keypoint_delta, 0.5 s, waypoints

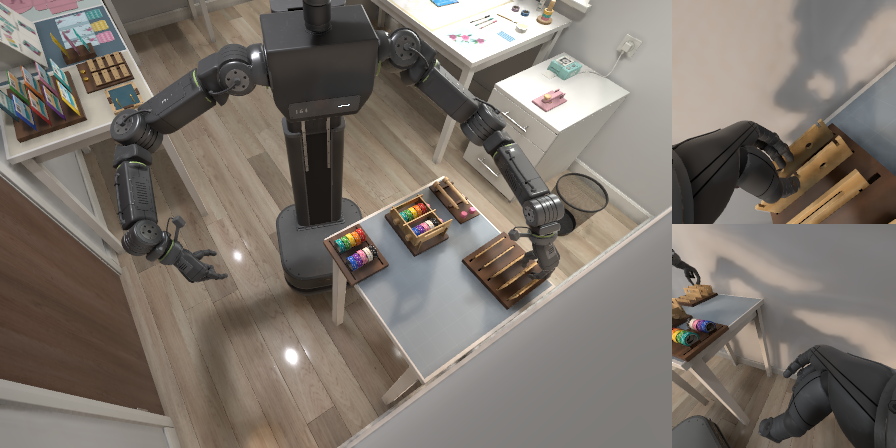R -306 874 427, 45 77 45, 53 18 -83, 39, tips 12 4 104, 12 74 105, 5 37 62, -8 34 56, -18 33 50. L 543 901 430, -7 99 9, -55 -11 83, 18, tips 12 -24 104, 20 -55 105, 5 -55 105, -8 -34 56, -18 -33 50. Base. Camera 986, 1 84 54, 100 -1 0

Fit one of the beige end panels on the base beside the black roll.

R500500500498499503503501496t500500500i500500500m500500500r500500499l500500500 L497529505497500503502501495t500500500i500500500m500500500l500500500 B500500500
